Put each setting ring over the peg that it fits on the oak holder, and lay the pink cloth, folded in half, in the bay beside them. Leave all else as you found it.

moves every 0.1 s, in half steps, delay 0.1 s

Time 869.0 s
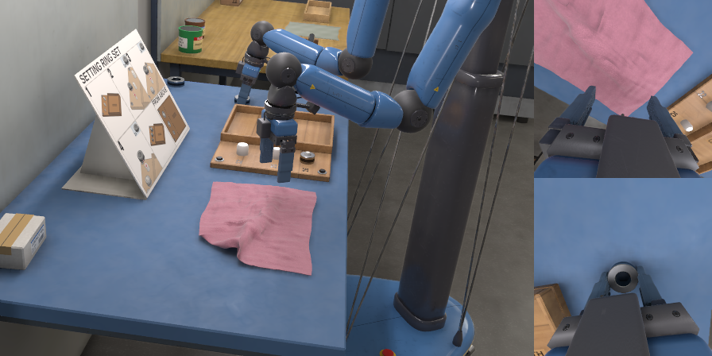C526 R497680756479598503512500599049e576628711 L517658583500600500464500593094e592623600

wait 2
R500476500
R500450498
R501428494
R505420483
R512436451
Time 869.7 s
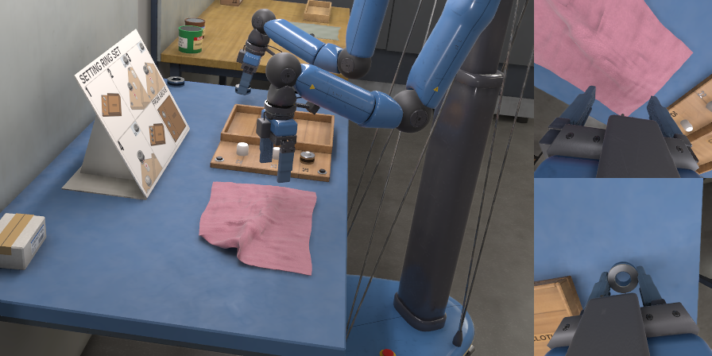C526 R497668755479598503512500599049e575627711 L517658583500600500464500593094e592623600

R518464420498500500500
R521484404
R525496397
R523500394
R523502394
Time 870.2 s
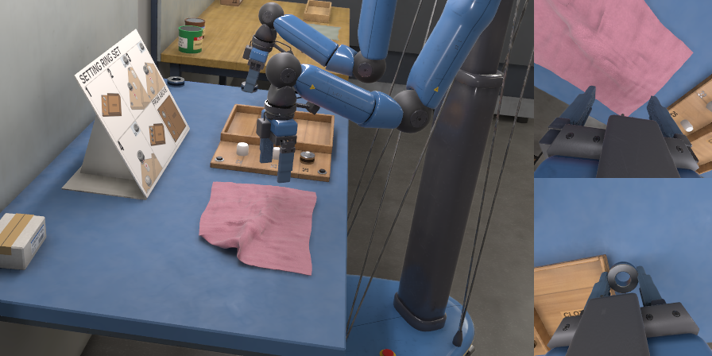C526 R502661731479598503513500599049e585628706 L517658583500600500464500593094e592623600

R523502394
R525500397
R523500394
R523502394
R523502394
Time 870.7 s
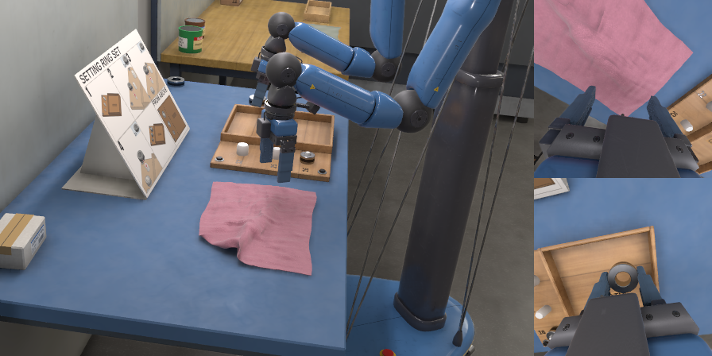C526 R508661705479598503513500599049e597627707 L517658583500600500464500593094e592623600

R523500394
R523500394
R523500394
R523500396498500498500
R522500400
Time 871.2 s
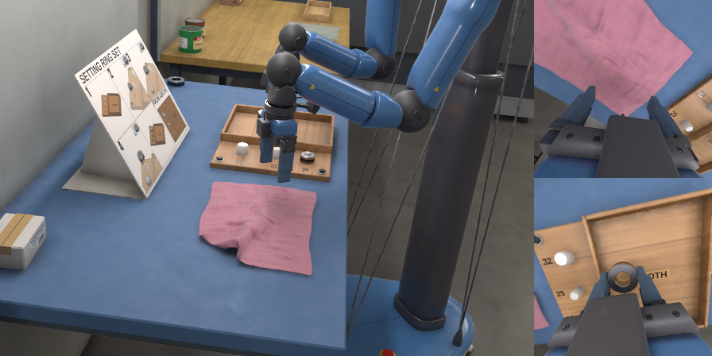C526 R514662676479598503513500599049e593627713 L517658583500600500464500593094e592623600

R518500418
R512500439
R507500467
hold
hold
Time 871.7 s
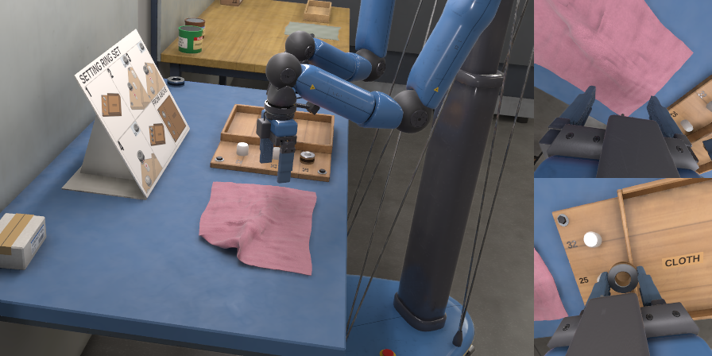C526 R519662657480598503513500599049e585628709 L517658583500600500464500593094e592623600

hold
hold
R504502478
R509506455
R512508441
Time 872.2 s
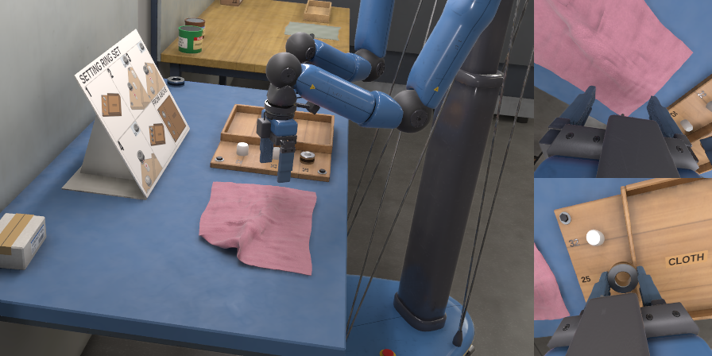C526 R519662655480598502513500599049e585628708 L517658583500600500464500593094e592623600

R512512441
R508522461
R504530482
R503532496
R502530500
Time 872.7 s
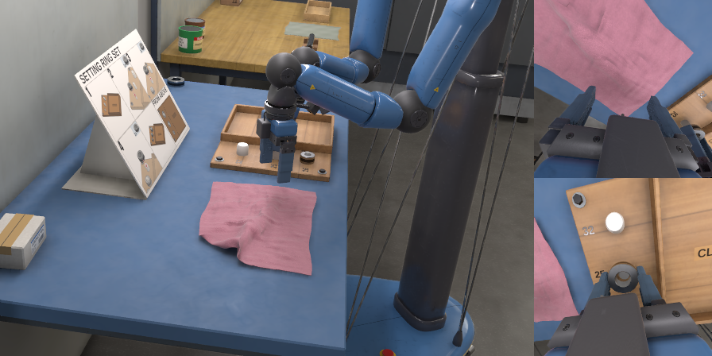C526 R521669643480598503513500599049e581628703 L517658583500600500464500593094e592623600

R500528500
R500526500498500500518
R500516500
hold
hold
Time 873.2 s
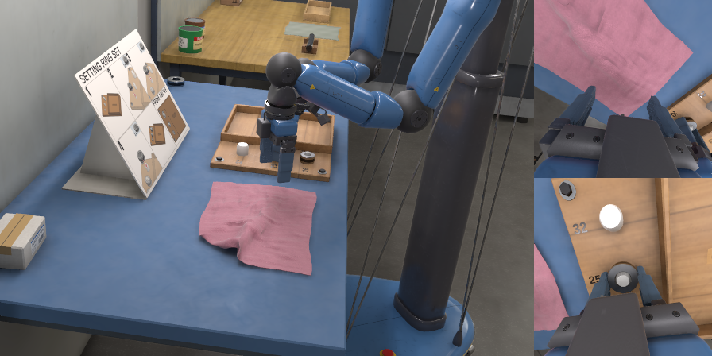C526 R521675643480598502513501599049e582628705 L517658583500600500464500593094e592623600

hold
hold
hold
hold
R500476500
R500452500
